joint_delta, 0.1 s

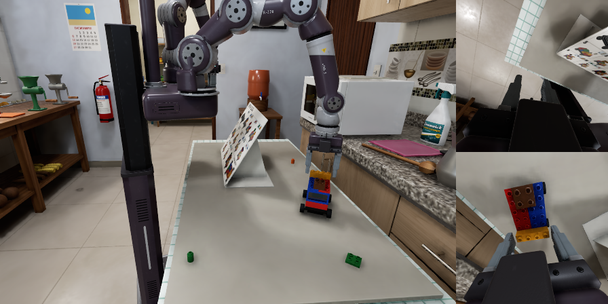R joints 27 47 25 89 0 18 104, 416 -374 935, 0 0 -100, -75 66 -1, 72. L joints 40 -6 33 118 0 35 -41, 266 360 1139, 0 0 -100, -2 -100 0, 40. Torso joints 859. Base. Camera -119 -949 1262, 32 88 -34, 94 -34 1

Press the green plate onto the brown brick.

R531469490514502528417500 L500499500501500499501500 B500500500
